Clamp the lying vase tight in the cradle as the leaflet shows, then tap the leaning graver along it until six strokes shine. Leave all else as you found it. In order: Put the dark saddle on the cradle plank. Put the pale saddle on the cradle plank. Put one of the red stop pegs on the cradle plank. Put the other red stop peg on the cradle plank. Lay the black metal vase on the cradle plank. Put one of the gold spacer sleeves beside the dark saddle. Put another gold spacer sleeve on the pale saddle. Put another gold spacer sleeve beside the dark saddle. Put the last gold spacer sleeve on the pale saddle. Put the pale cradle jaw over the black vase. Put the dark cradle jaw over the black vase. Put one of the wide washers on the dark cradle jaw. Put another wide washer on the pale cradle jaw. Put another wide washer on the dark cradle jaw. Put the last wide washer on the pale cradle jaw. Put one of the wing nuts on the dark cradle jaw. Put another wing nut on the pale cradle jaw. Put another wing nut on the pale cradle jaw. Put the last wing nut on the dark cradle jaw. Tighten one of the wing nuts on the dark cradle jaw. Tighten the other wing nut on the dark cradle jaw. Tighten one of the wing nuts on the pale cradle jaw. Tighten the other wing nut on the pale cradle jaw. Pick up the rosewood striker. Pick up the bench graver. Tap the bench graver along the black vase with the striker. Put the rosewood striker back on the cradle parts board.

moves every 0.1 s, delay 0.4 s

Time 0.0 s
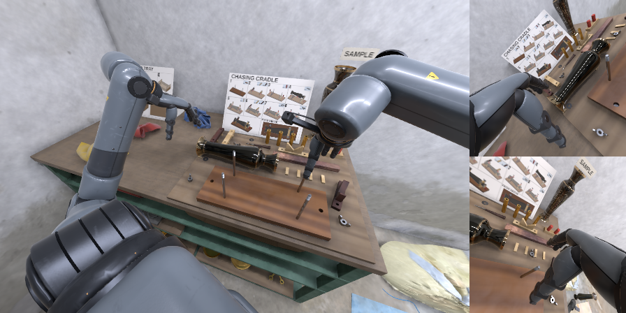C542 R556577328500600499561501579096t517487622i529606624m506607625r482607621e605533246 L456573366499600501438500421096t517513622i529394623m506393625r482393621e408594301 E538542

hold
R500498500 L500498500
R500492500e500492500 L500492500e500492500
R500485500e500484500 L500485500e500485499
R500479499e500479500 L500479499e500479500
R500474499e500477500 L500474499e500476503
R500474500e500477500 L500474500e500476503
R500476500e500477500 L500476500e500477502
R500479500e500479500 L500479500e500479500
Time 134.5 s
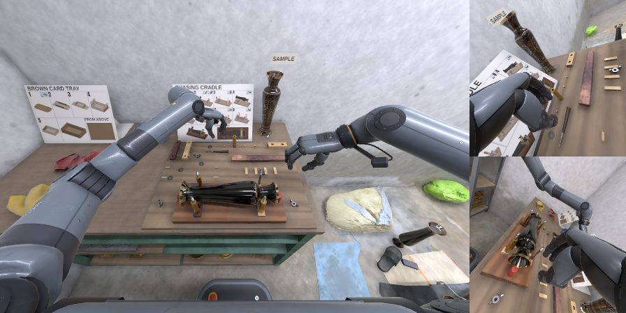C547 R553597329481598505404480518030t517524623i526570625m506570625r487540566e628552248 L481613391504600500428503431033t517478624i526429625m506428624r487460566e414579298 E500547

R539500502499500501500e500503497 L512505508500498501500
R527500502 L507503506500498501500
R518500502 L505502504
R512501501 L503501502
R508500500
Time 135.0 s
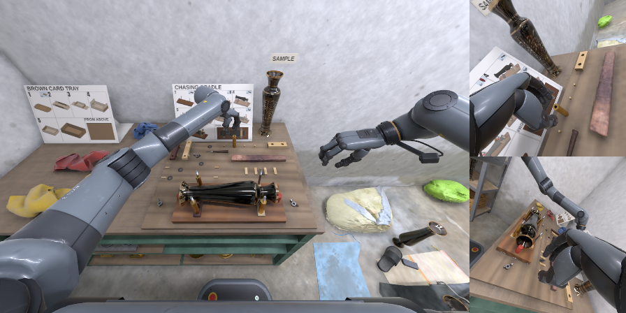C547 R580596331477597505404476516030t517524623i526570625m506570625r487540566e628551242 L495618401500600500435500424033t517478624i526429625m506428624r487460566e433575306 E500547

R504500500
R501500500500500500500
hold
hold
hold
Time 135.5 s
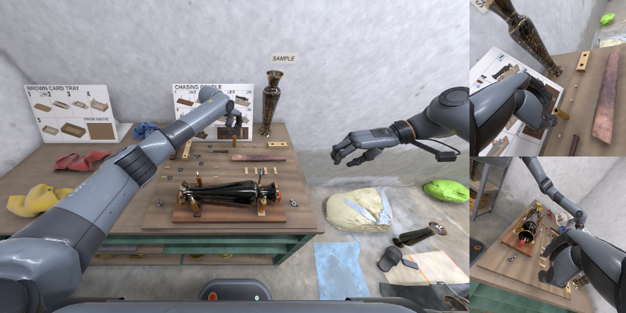C547 R588596332476597504404476516030t517524623i526570625m506570625r487540566e628552242 L497618403500600500436500423033t517478624i526429625m506428624r487460566e438573307 E500547

L500507502
L500515505
L501522505500500499500
L501524505
L500522503
L500516502
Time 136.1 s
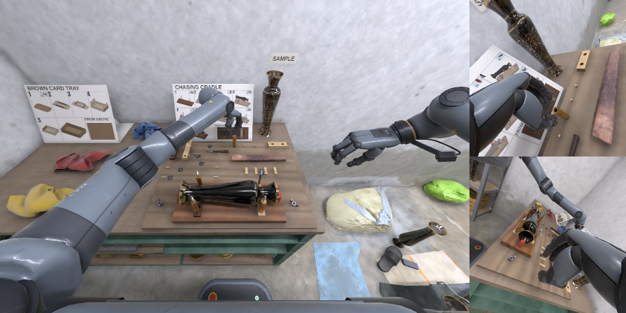C547 R588596332476597504404476516030t517524623i526570625m506570625r487540566e628552242 L497620404500600500436500423033t517478624i526429625m506428624r487460566e439574307 E500547

L500511501
L500507500
hold
hold
hold
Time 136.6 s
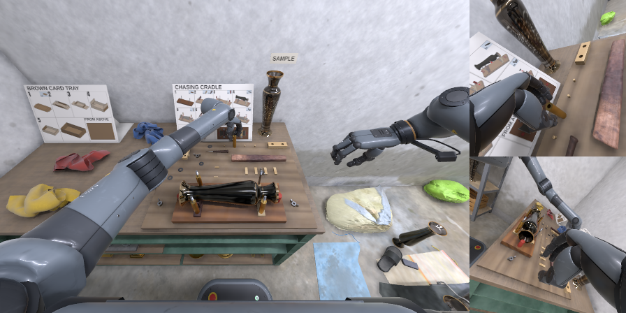C547 R588596332476597504404476516030t517524623i526570625m506570625r487540566e628552242 L497630405500600500436500423033t517478624i526429625m506428624r487460566e444576307 E500547

L500500500
L500500500500499500500t500497500i500503500m500503500
Lt500495500i500505500m500505500
Lt500495500i500505500
Lt500495500i499505500m500505500
Lt500496500i499505500m500505500
Lt500496500i499505500m500505500
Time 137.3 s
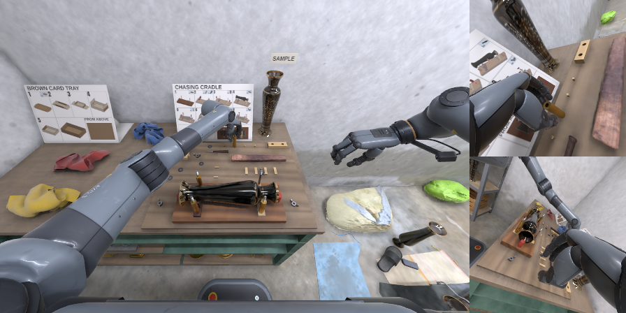C547 R588596332476597504404476516030t517524623i526570625m506570625r487540566e628552242 L497632405500600500436500423033t517478624i526429625m506429624r487460566e445576306 E500547

Lt500496500i499506500m500505500
Lt500496500i499506500m500505500
Lt500501500i500504500m500505500
Lt500501500i500500499m500505500
Lm500505500
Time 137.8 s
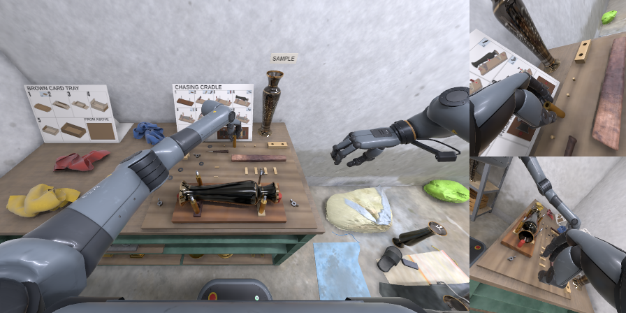C547 R588596332476597504404476516030t517524623i526570625m506570625r487540566e628552242 L497632405500600500437500423017t517471624i525437625m506437624r487460566e445576306 E500547

Lm500505500
Lt500497500i500501500m500500499
Lt501490498i500505499m500502498r500500499
Lt502483495i499509498m500505497r500500497
Lt502480493i499511496m500508496
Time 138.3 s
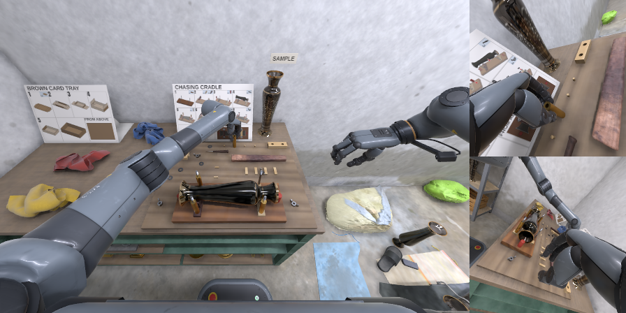C547 R588596332476597504404476516030t517524623i526570625m506570625r487540566e628552242 L497632405500600500437500423013t516471624i525440625m506444625r487460566e445576306 E500547

Li499512496m500506497r500500497
Li499514495r500500497
Lt502489497i499511496m500501500
Lr500500497
Lr500500497
